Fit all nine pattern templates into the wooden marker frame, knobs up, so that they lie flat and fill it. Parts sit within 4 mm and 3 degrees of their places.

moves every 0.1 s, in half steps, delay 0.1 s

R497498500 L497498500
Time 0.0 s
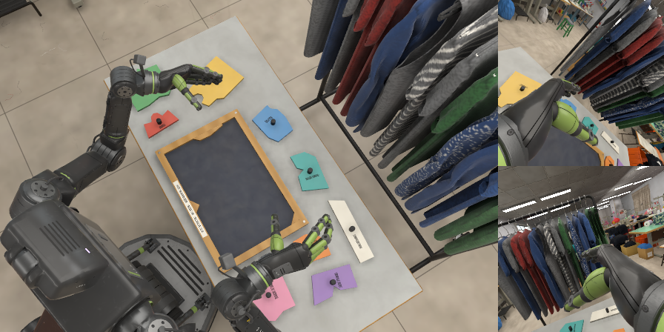C571 R529736300529537588591460487096t515488623i521606624m504606625r487607622l472604602e522787221 L474766394586522453457478412096t515512623i521394624m504394625r487393622l472396602e393816367

Lm500502500
Li498500500m500519499r500511501l500502501
Li496500500m500544485r500542494l502524507
Li495500500m502555462r502563467l506554496
Lm502540457r503550448l507561468
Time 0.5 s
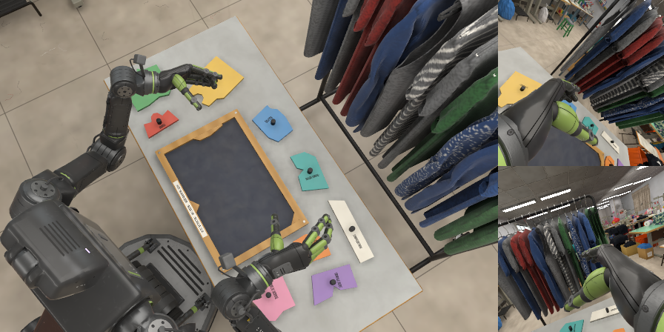C571 R529736300529537588591460487096t515488623i521606624m504606625r487607622l472604602e522787221 L474766394585522453457478412085t515512623i518395624m504429617r487424620l473411608e393816367

Li498500500m502517469l505538455
Ll501511465
Lm500501494l500500486
Lm500500496r500500498l501500496
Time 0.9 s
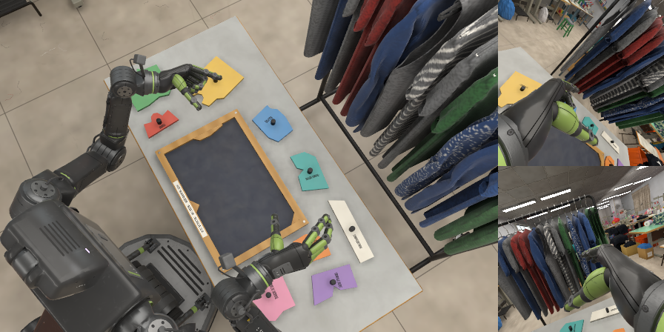C571 R529736300529537588591460487096t515488623i521606624m504606625r487607622l472604602e522787221 L474766394585522453457478412072t515512623i515395624m506456578r490460571l478462564e393816367

Rm500498500 Lr500499496l501499497
Ri498500500m500481499r500489501l500498501 Ll500499497
Ri496500500m500456485r500458494l502476507 Lr500500498
Ri495500500m502445462r502437467l506446496 Lr500500499
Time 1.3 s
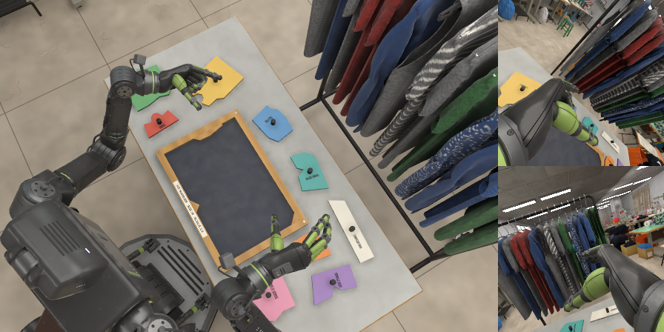C571 R529736300529537588591460487096t515488623i520606624m504593625r487599622l472602603e522787221 L474766394585522453457478412072t515512623i515395624m506456575r490460567l479461560e393816367

Rm502460456r503450448l507439468
Ri498500500l505462455
Rl501489465
Rm500499494l500500486
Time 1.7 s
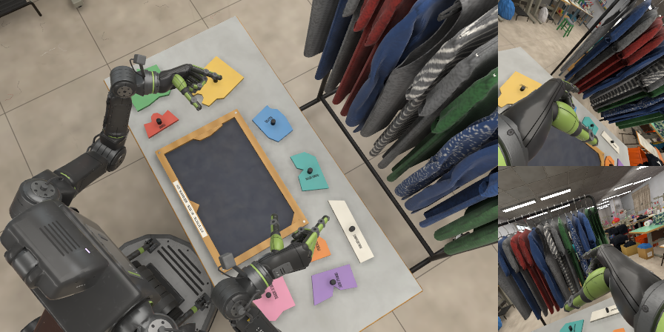C571 R529736300529537588591460487071t515488623i516605624m506544580r490540572l479537570e522787221 L474766394585522453457478412072t515512623i515395624m506456575r490460566l479461560e393816367

Rm500500495r500501495l501500495
R499492499l501501497 L499492499
R499478499l500501497e500482500 L499480499e500482500
R497464500l500501499e499466499 L497464500e499466499
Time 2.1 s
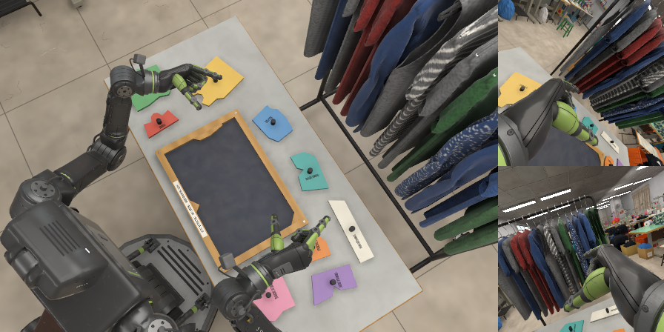C571 R529735300529537588591460487072t515488623i515605624m506544574r490540567l479538560e522787221 L474765394585522453457478412072t515512623i515394624m506456575r490460566l479461560e393816368

R496452499e501454501 L497452500e501454501
R496448499e503452506 L497448500e504454504
R497452500e501456504 L497452500e501456501
R497456500e500458500 L497456500e500458500
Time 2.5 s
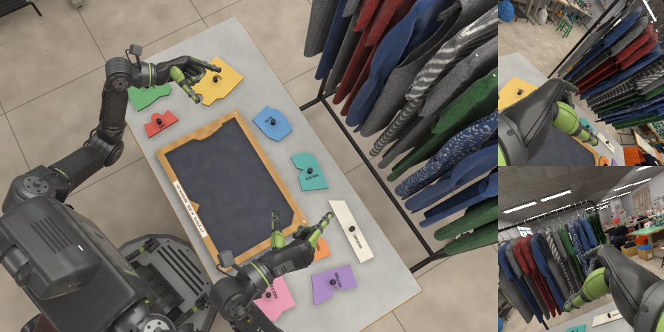C571 R529724300529537589591460487072t515488623i515606624m506544574r490541566l479539560e523777222 L474755394585522453457478412072t515512623i515394624m506456575r490460566l479461560e394807368

R497456500e500458500 L497456497e500460500
R499464499e497466494 L497466497e496466496
R497480497e494482491 L497482500e496480493
R496494499 Le497494494
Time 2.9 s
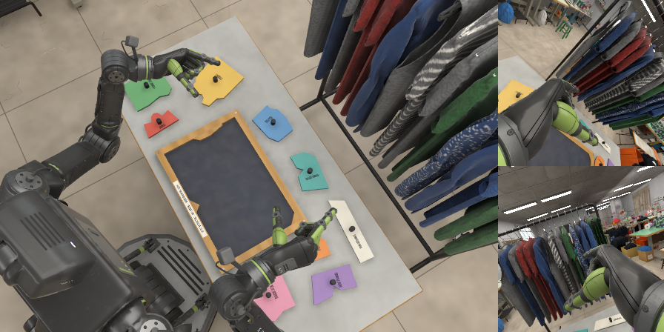C571 R529716300529537588591460487072t515488623i515606624m506544574r490541566l479539560e522768222 L474747394585522453457478412072t515512623i515394624m506456575r490460566l479461560e393798368

hold
hold
hold
R504512504499498501500t500503501i500497501 L499502499500494503500t500497501i500503501
R514532509496496504500t500512501i500489501 L500510500500488506500t500488501i500511501
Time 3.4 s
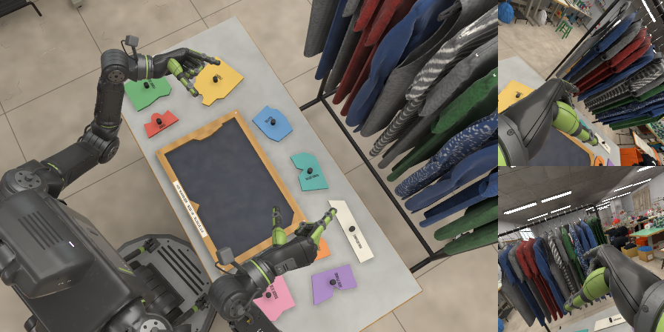C571 R529717300529537588591460487072t515488623i515606624m506544574r490541566l479539560e522768221 L474747394585522453457478412072t515512623i515394624m506456575r490460566l479461560e393797367

R525554514490494507500i500489501 L503520500500482511500i500511501
R532572521487494510500t500512500i500487500 L503528500498476516500t500488500i500513500
R538582524487492510500t500511500i500487500 L504532501498472518500t500489500i500513500
R541586527486492511500t500513500i500487500 L503534503498470518500t500487500i500513500
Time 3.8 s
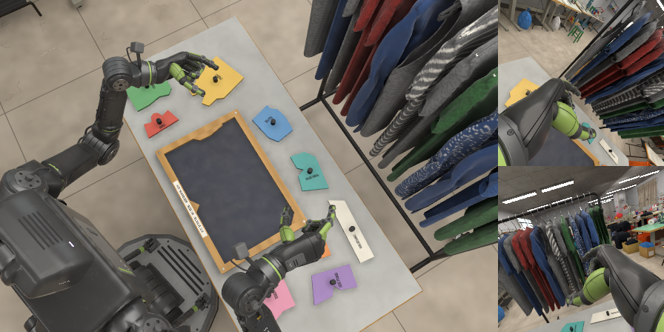C571 R535729304523544587593464494053t515500624i515592625m506544574r490541566l479539560e518775217 L475752395589529464471475408053t515500624i515408625m506456575r490460566l479461560e393798366

R541588527486492511500t500513500i500487500e478526480 L503534503498470518500t500487500i500513500
R541590527486490511500t500511500i500488500 L506536503500468520500t500489500i500512500
R541590527486490511500t500510500i500490500 L506534503500468520500t500490500i500510500
R541590527484492513500t500509500i500496500 L506534503498468518500t500491500i500504500
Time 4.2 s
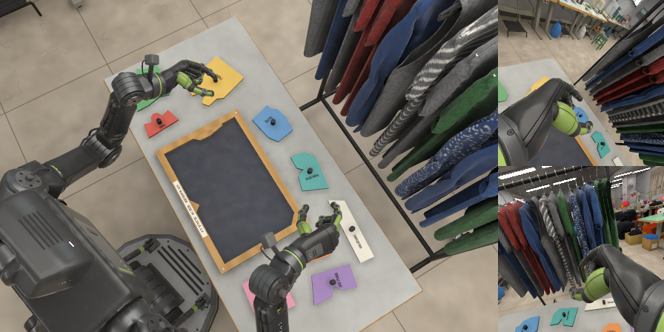C571 R544749310513555583596472504029t515516624i516575625m506543574r490541566l479539560e513782212 L477761397590542485497471404029t515484624i515425625m506456575r490460566l479461560e395799364

R541590527484492513500t500499500 L506536503498470518500t500501500
R541590530486492511500t500503499i500493499m500500498r500500498l500500498 L507536501498470518500t500497499i500507499m500500498r500500498l500499499e514490506
R539588529486492511500t500501500i500499500m501500500r500500499l500500499 L506534503500470520500t500499500i500501500m500500499r500500499l501500500e510482516
R539588529486492511500t500506499i500496499m500500499r500500498l500500499 L506534506500470520500t500494499i500504499m500500498r500500498l500500499e518482510
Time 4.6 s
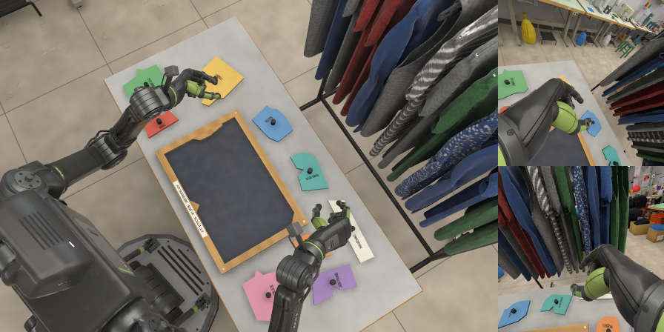C571 R553770316501565576598482513021t515521624i516570625m506543573r490541566l479539559e511785213 L478770398584554505524472407021t515479624i516430625m506456574r490460566l478461559e398798363

R541588527486492511500t500501500i499500500m500500501r500500501l500500501 L507534504498468518500t500499500i499500500m500500501r500500501l500500501e524480507
R539588529486492511500t500504499i500495499m500500499r500500499l500500499 L508536503498468518500t500496499i500505499m500500499r500500499l500500499e524478510
R538586527487492510500t500501500i500500501m500500501r500500501l500500501 L507534504498470518500t500499500i500500501m500500501r500500501l500500501e530480502
R532584524489494508500t500505499i500496499m500500499r500500499l500500499 L507534504498470518500t500495499i500504499m500500499r500500498l500500498e540488483
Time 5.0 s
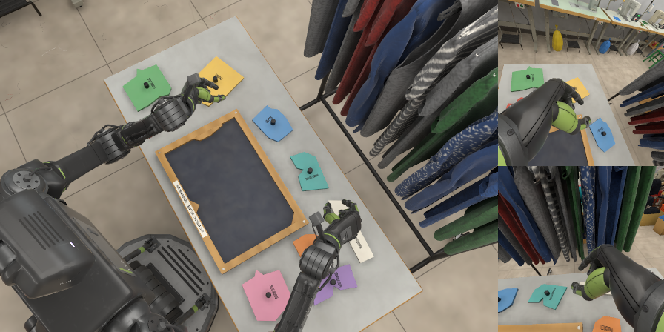C571 R562791322490573568597493521015t515525624i515567625m506543573r490540565l479539559e512787220 L480778400572566524549477416015t515475624i515433625m506457573r490460565l479461559e403794366

R520568514491496506500t500498501i500503501m500500502r500500501l500500501 L507534504498470518500t500502501i500497501m500500502r500500501l500500501e557506447
R510554507 L508536503498470518500e566512430
R503532503 L507538501498470518500e560504435
R497516500500500500500 L507538504500468520500e556492445
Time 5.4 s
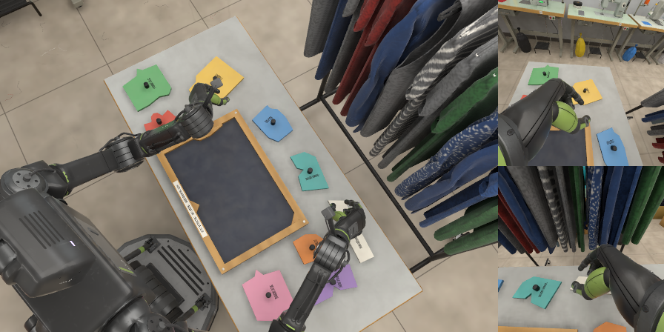C571 R568808326484576563597500525015t515525624i516568625m506543574r490540566l478539559e511789225 L482787401554575537570484430015t515475624i516432625m506457574r490460565l478461559e414794356

R497504500i499500500 L508540506500468520500e551482458
L508544506498470518500i499500500e544476471
L507548504500476514500e528478486
L503550503500482511500e514482500
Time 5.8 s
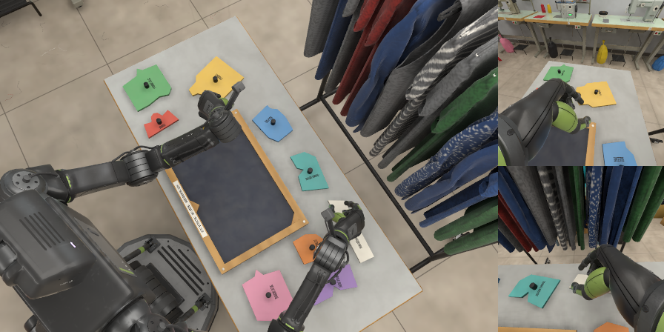C571 R568811326484576563597500526017t515524624i515569626m506543574r490540566l478539559e511790226 L483797403532582547586495449017t515476624i515431626m506457574r490460566l478461560e425791347

L499540501500490506500e504490507
L497526500e499498507
L497514500
hold
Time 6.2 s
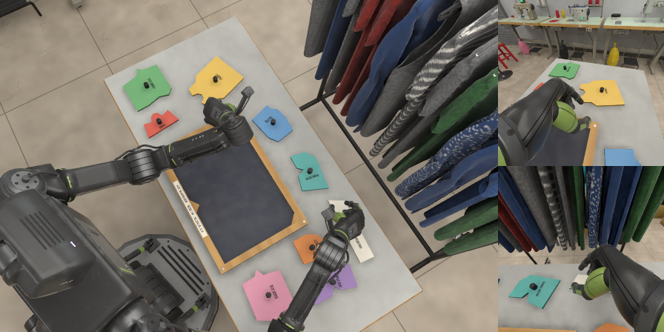C571 R568811326484576563597500525017t515524624i515569626m506543574r490540566l478539559e511790226 L484806403523583550590500457017t515476624i515431626m506457574r490460566l478461560e426789348

hold
hold
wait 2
R494494500 L494496500
hold
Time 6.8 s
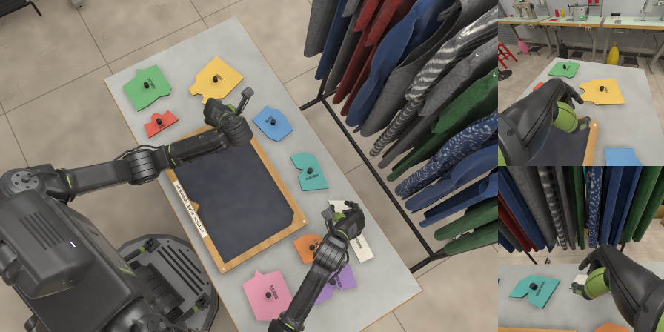C571 R568810326484576563597500525017t515524624i515569626m506543574r490540566l478539559e511790226 L484806403524584549590500457017t515476624i515431626m506457574r490460566l478461560e426789348

hold
R497496500
L497496500
L497496500500498500500
B502507499
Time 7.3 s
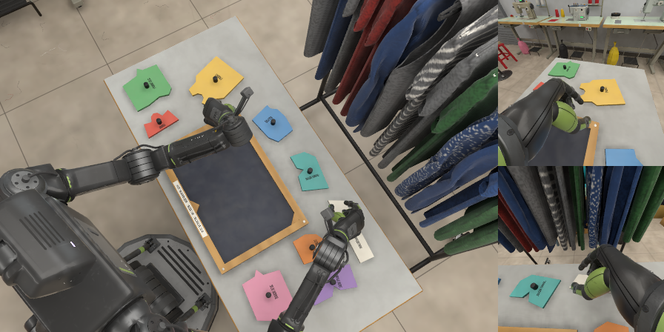C571 R568810326484576563597500525017t515524624i515569626m506543574r490540566l478539559e511790226 L484806403524584550590500457017t515476624i515431626m506457574r490460566l478461560e425790348

B505520497
B509534495
B512546493
B514554492
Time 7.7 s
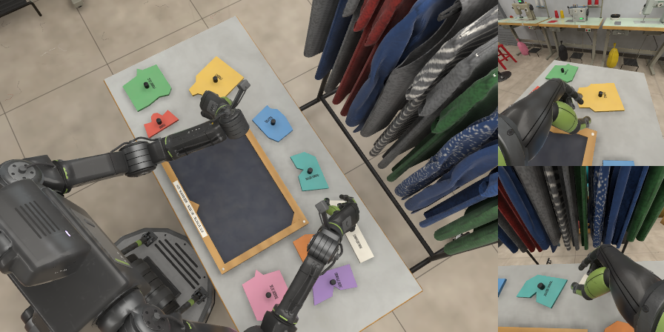C571 R563810333484576563597500524017t515524624i515569626m506543574r490540566l478539559e506790232 L480806411524583550590500457017t515476624i515431626m506457574r490460566l478461560e422789355

B514555492
B513551492
B511543493
B508532495
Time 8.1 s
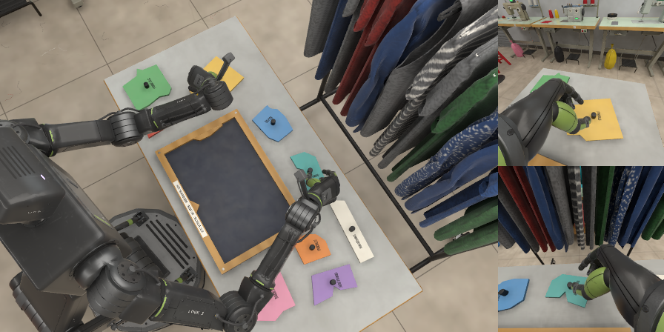C571 R552810351486576563598500522017t515524624i515569626m506543574r490540566l478539559e493790250 L471806432525584549589500454017t515476624i515431626m506457574r490460566l478461560e412789375

B504517498
hold
hold
hold
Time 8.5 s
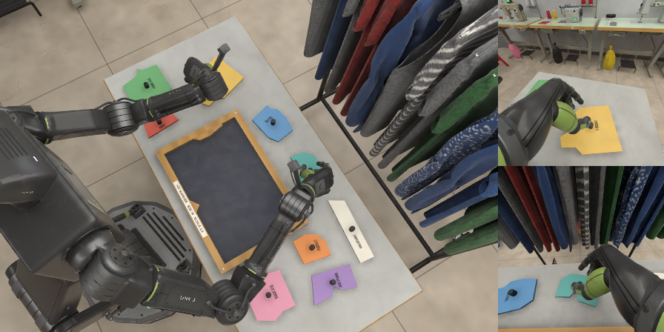C571 R549810355486576563598500521017t515524624i515569626m506543574r490540566l478539559e488790257 L468806436525584548589500454017t515476624i515431626m506457574r490460566l478461560e408789383

hold
hold
hold
hold
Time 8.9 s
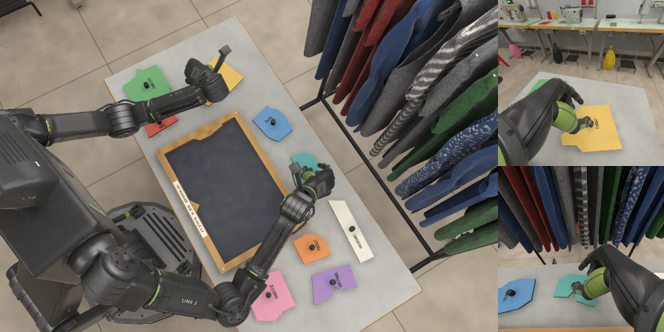C571 R549810355486576563598500521017t515524624i515569626m506543574r490540566l478539559e488790257 L469806436525584549589500454017t515476624i515431626m506457574r490460566l478461560e409789383

hold
hold
hold
R499514501 L497514500e497500506
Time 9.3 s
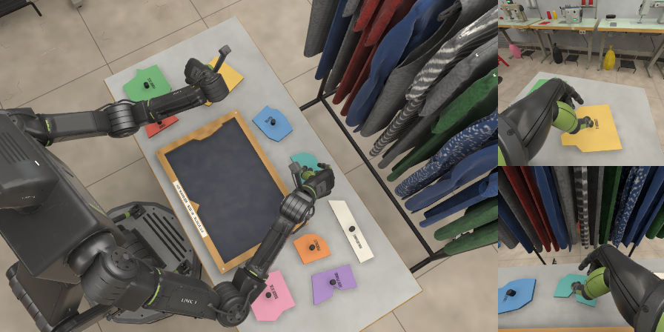C571 R549810355486576564598500521017t515524624i515569626m506543574r490540566l478539559e488790257 L469806436525584549589500454017t515476624i515431626m506457574r490460566l478461560e409789383

R500532503 L499532501e493502510
R503546503 L500546500e492502512
R506552503 L501550499e492500512
R504550504 L500540497e495498509
